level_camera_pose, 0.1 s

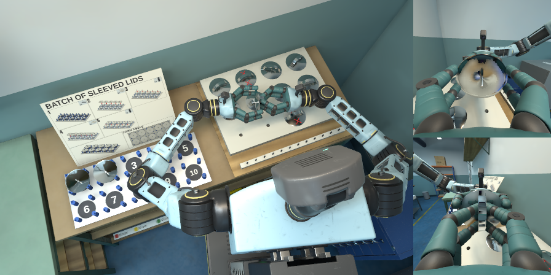R 197 1027 528, -100 0 -9, -9 0 100, 0, tips 18 -6 130, 19 8 131, -19 7 130, -19 -8 129. L 176 1028 524, 99 -3 12, 12 -2 -99, 77, tips 19 46 131, 19 -47 131, -19 -47 131, -19 46 131. Base. Camera 2057, 0 93 36, 100 0 0
R549757382400500491491500600000t500500500i500500500m500500500r500500500 L544757381599497512512498401077t500500500i500500500m500500500r500500500 B500500500

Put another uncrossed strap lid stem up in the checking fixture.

R549757382400500491491500600017t500486501i500511500m500513501r500486501 L544757381599497512512498401062t500490500i500515500m500514500r500487500
